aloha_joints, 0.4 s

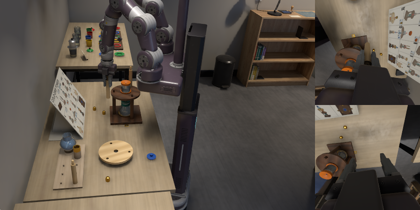R joints 5 25 24 101 -1 31 -29, 434 -224 312, -1 0 -100, 42 -91 0, 74. L joints -22 16 30 120 -3 14 115, 321 84 289, 0 1 -100, 100 0 0, 21. Torso joints 806. Base. Camera -211 1540 1103, 14 -84 -52, -98 -20 6
[-0.391, 0.276, 0.525, 2.096, -0.049, 0.248, 2.011, 0.22, 0.089, 0.429, 0.422, 1.760, -0.011, 0.536, -0.510, 0.78, 0.806, 0.000, 0.000, 0.000]

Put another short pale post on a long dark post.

[-0.646, 0.299, 0.431, 1.981, -0.010, 0.435, 2.308, 0.13, 0.088, 0.429, 0.421, 1.759, -0.010, 0.536, -0.511, 0.78, 0.806, 0.000, 0.000, -0.001]
